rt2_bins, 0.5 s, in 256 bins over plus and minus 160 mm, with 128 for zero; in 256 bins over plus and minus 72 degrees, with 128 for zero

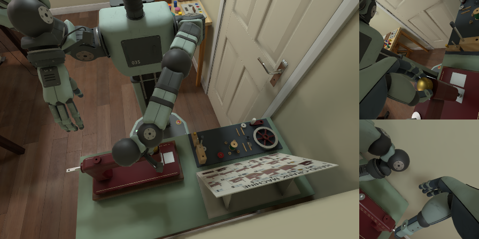R 437 -186 478, 0 0 -100, 100 0 0, 81, tips 13 -10 103, 18 89 104, 3 90 105, -11 90 102. L 473 -34 241, 0 0 -100, 86 -52 0, 20, tips 12 -22 104, 20 -55 106, 5 -55 105, -9 -36 47. Base. Camera 750 -7 849, -52 13 -85, 24 97 0

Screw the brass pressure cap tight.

0 128 128 128 128 128 128 0 128 128 128 128 128 128 128 128 128 128 128 128 127 129 128 127 128 116 238 128 128 128 128 128 128 128 128 128 128 128 128 128 128 128
